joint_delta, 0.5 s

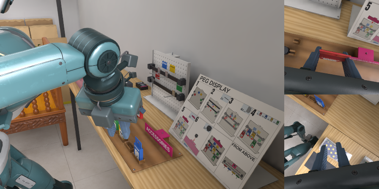R joints 55 112 -40 128 -56 75 -30, 306 -354 308, 25 34 -91, 79 -61 -1, 22. L joints 62 30 -78 108 28 -87 -101, 527 95 115, 63 5 -77, 9 -100 1, 49. Torso joints 367. Base. Camera 196 -765 574, 34 85 -39, 93 -37 0

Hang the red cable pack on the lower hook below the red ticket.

R500500500500500500501500 L488681531497560650396498 B500500500
